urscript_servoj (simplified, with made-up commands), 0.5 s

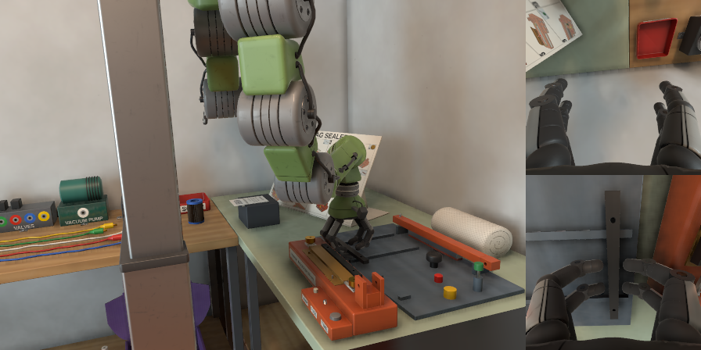R joints -50 6 23 65 141 116 9, 364 140 20, 0 0 -100, -100 -4 0, 24, tips 18 -20 131, 18 20 130, -18 20 130, -18 -20 130. L joints 80 23 61 38 129 136 42, 184 770 329, 5 25 -97, -99 12 -2, 126, tips 18 74 147, 18 -74 147, -18 -74 147, -18 74 147. Torso joints 813. Base. Camera -116 -852 472, 25 94 -22, 96 -27 -6
right: servoj([-0.8679, 0.1066, 0.4086, 1.1366, 2.4670, 2.0292, 0.1487])
right: rq_move(206)
right: set_thumb([0.018, -0.020, 0.131])
right: set_index([0.018, 0.020, 0.130])
right: set_middle([-0.018, 0.020, 0.130])
right: set_ring([-0.018, -0.020, 0.130])
left: servoj([1.3925, 0.3991, 1.0726, 0.6553, 2.2513, 2.3747, 0.7347])
left: rq_move(0)
left: set_thumb([0.018, 0.074, 0.147])
left: set_index([0.018, -0.074, 0.147])
left: set_middle([-0.018, -0.074, 0.147])
left: set_ring([-0.018, 0.074, 0.147])
set_torso([0.813])
set_base([0.000, 0.000, 0.0000])

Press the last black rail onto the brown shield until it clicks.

right: servoj([-0.8697, 0.1042, 0.4090, 1.1391, 2.4664, 2.0291, 0.1504])
right: rq_move(224)
right: set_thumb([0.018, -0.015, 0.131])
right: set_index([0.018, 0.015, 0.130])
right: set_middle([-0.018, 0.015, 0.131])
right: set_ring([-0.018, -0.015, 0.130])
